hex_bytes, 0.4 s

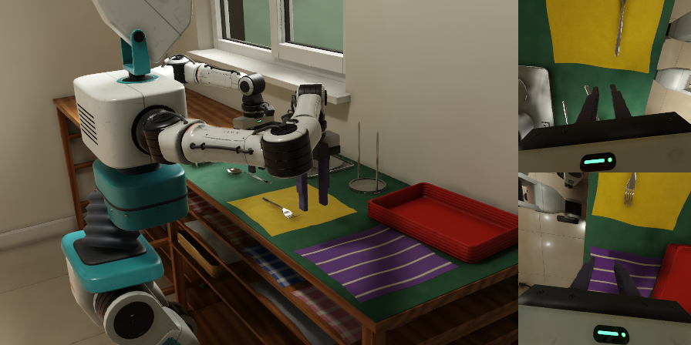R 101 579 1309, 0 100 0, 87 0 49, 46. L -41 630 1714, 0 100 -1, -74 -1 -67, 28. Base. Camera 702, -2 35 94, 100 5 0

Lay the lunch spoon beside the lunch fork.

800800800800800800A3F4F96AB8738168076EEC72800800800
